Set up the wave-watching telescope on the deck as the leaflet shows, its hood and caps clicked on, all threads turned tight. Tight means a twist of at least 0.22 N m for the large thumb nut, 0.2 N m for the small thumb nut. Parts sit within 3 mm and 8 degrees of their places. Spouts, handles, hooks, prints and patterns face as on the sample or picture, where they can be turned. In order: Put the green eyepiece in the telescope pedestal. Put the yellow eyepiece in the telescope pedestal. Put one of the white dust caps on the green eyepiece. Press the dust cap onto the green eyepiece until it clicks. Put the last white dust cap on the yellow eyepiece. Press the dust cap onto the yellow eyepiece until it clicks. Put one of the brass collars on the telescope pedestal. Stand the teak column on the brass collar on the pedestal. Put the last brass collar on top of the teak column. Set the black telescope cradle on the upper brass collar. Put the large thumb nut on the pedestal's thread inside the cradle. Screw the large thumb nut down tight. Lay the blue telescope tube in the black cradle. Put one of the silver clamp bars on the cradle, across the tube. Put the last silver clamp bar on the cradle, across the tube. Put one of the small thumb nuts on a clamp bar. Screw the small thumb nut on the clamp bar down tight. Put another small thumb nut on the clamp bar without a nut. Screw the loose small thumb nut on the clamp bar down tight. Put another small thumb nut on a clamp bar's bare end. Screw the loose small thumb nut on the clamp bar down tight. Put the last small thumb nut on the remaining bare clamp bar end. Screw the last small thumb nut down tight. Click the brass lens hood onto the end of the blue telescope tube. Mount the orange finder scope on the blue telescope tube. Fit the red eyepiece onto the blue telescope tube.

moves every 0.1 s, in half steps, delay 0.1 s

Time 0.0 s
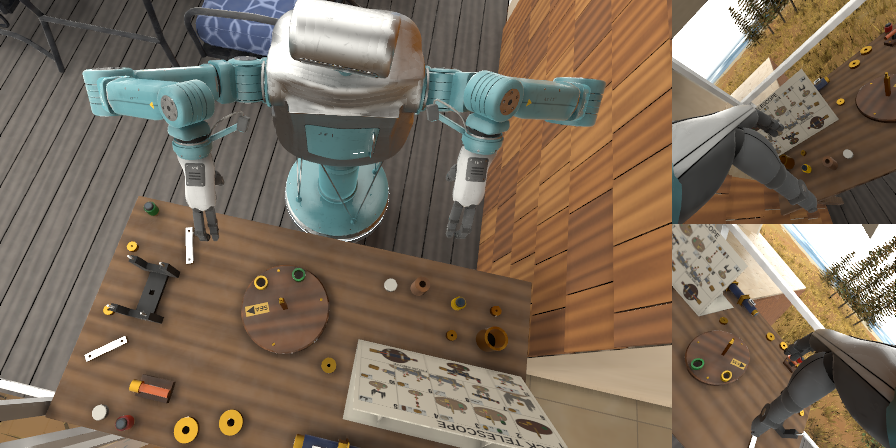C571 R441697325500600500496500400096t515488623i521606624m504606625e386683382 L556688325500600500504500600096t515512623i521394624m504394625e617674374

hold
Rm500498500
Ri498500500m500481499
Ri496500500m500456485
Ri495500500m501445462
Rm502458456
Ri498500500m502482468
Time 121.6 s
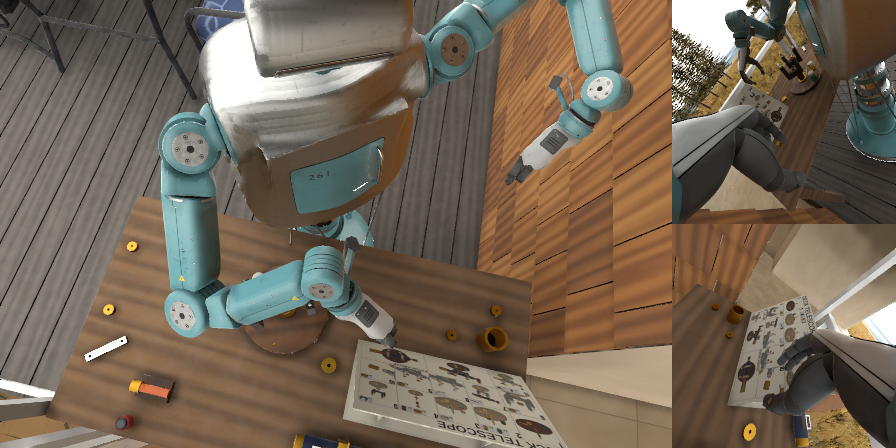C571 R518715271500600499579499439048t515515624i524578625m506579625e436704277 L602707353500600500572500570033t515486624i515420625m506456574e605643434

hold
hold
R493502503500490500500
R484504507500480500500
R467506515500472500500
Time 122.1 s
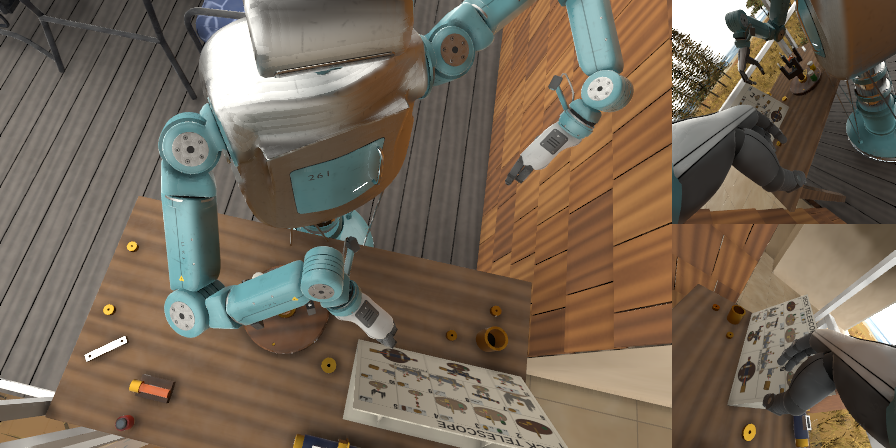C571 R518715271500600499580499441048t515515624i524578625m506579625e435704277 L602707353500600500572500570033t515486624i515420625m506456574e605643434

R451510522500468500500
R436516522502464499500
R427520518502462499500
R426528507501462502500
R434540495501462502500
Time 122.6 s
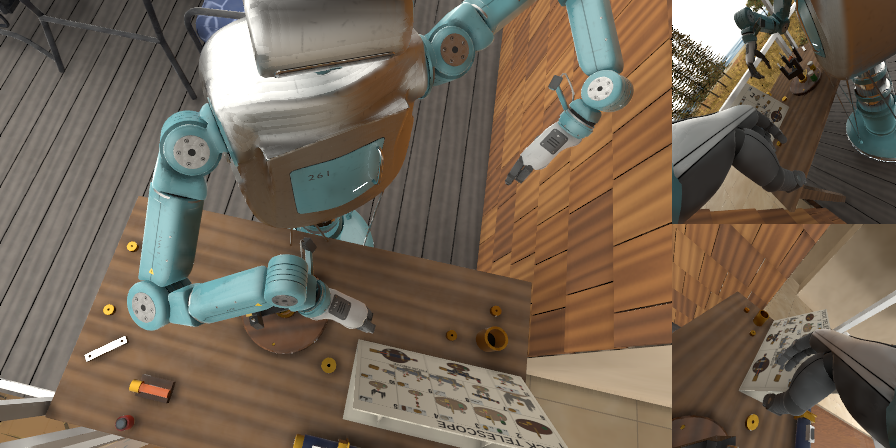C571 R506718275501600499593499463048t515515624i524578625m506579625e416702280 L602707353500600500572500570033t515486624i515420625m506456574e605643434

R449552479503464501500
R464562468502464499500
R479570463500462500500
R492572462500462500500
R502572462500462500500
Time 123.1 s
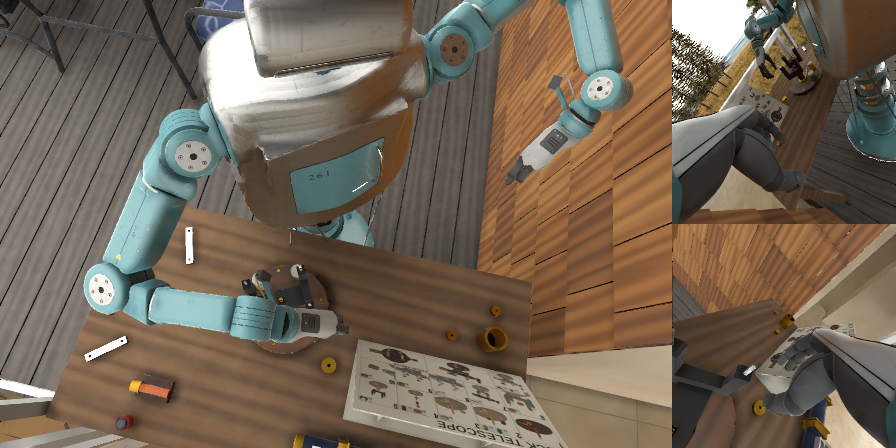C571 R492732270501600500600499499048t515515624i524578625m506579625e400699286 L602707353500600500572500570033t515486624i515420625m506456574e605643434

R509572461498462501500
R512572464498462501500
R515572465498462501500
R518572466498462501500
R518572468498462501500
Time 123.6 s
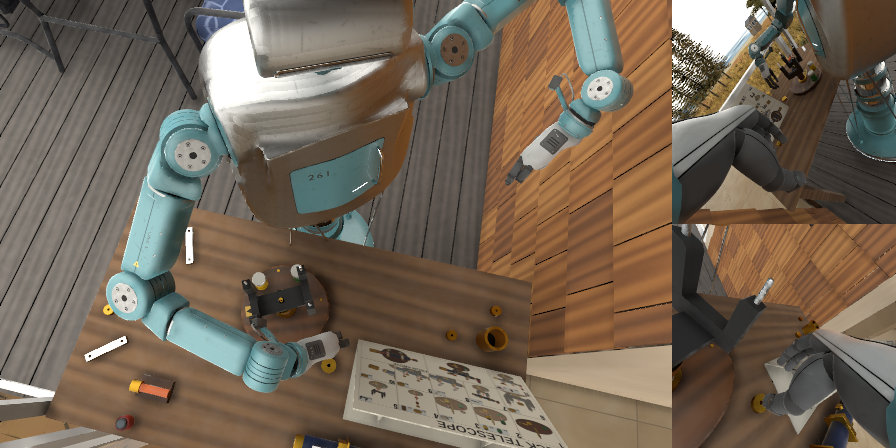C571 R494751261500600500595499532048t515515624i524578625m506579625e410703284 L602707353500600500572500570033t515486624i515420625m506456574e605643434

R519566469500464500500
R516558473500466500500
R511548482498474501500
R507538490498484501500
R503520497
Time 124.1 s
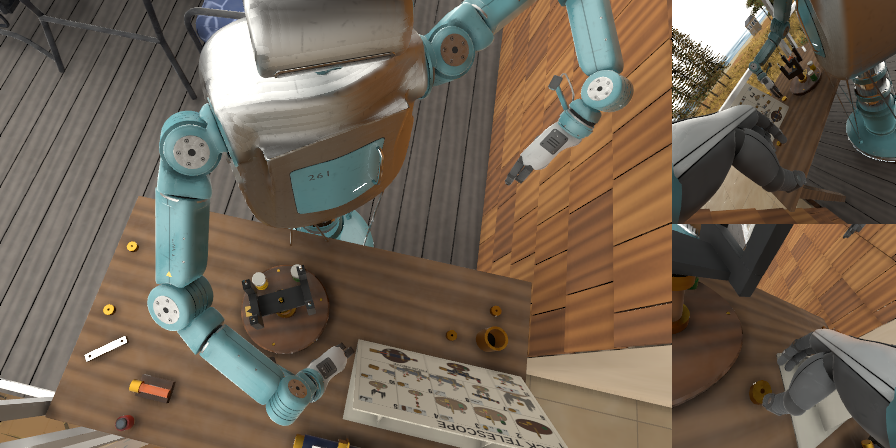C571 R499766254500600501582499558048t515515624i524578625m506579625e428707280 L602707353500600500572500570033t515486624i515420625m506456574e605643434

R499508498
hold
hold
hold
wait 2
R500520500
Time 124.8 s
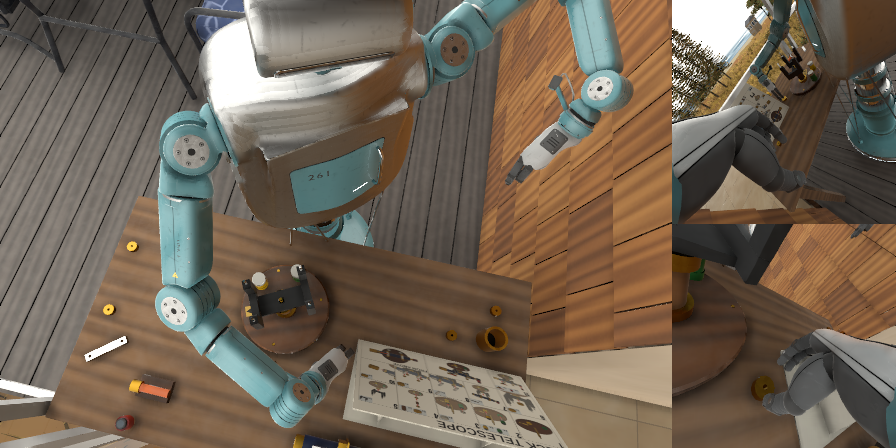C571 R499770253500600500579500561048t515515624i524578625m506579625e430707280 L602707353500600500572500570033t515486624i515420625m506456574e605643434

R499540498t500503500i500497500m500498500
R497550499500498500500t500508500i500492500m500492500
R499544498498498501500t500512500i500488500m500489500
R500526500t500507500i500493500m500492500
R500510500t500502500i500501500m500501500
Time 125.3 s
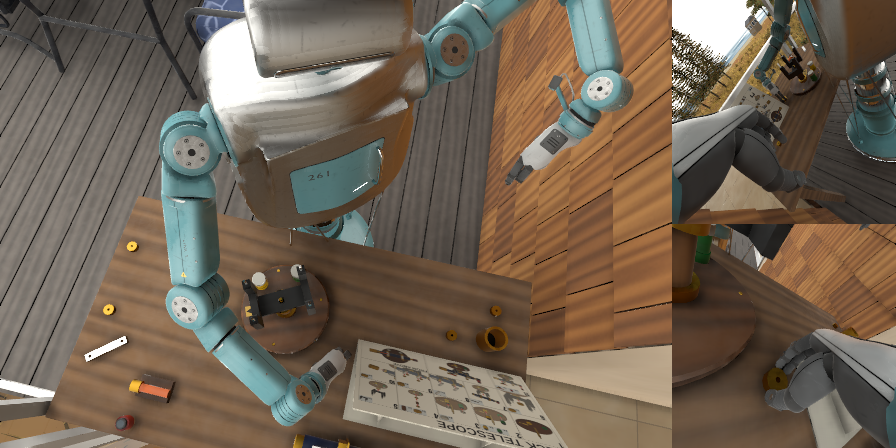C571 R499779253500600500579500562033t515522624i524570625m506571625e434709282 L602707353500600500572500570033t515486624i515420625m506456574e605643434

Rt501506498i500500499m500501499
Rt501511498i499497499m500499499
Rt501509498m500497499
Rt501510498i499493499m500494499
Ri499492499
R500488500m500494499
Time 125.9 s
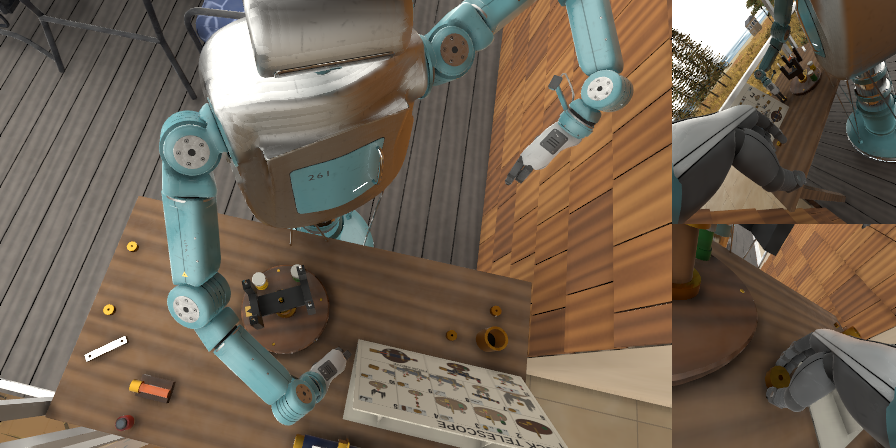C571 R499780253500600500578500562032t516525624i523571625m506571625e435709282 L602707353500600500572500570033t515486624i515420625m506456574e605643434

R500470500t500510498
R491458495t500511498
R475458487
R455458478
R439448472
